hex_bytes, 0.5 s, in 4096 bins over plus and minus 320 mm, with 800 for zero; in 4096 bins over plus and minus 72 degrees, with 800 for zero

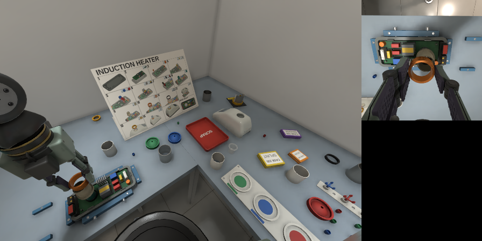R -262 340 149, 0 100 1, -83 0 -56, 41. Base. Camera 467, 0 68 73, 100 0 0

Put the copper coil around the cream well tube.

8068188087FF80A802AD4800800800
